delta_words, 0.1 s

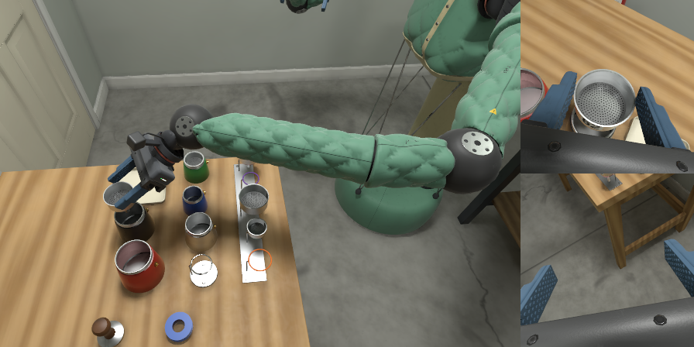R 136 479 994, -24 61 -75, -96 -3 28, 110. L -276 595 411, -76 54 -36, -43 -1 90, 61. Camera 757, 2 79 61, 100 -3 0

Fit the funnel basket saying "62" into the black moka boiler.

R right 0 tipaway 0 L down 10 near 1 close 4
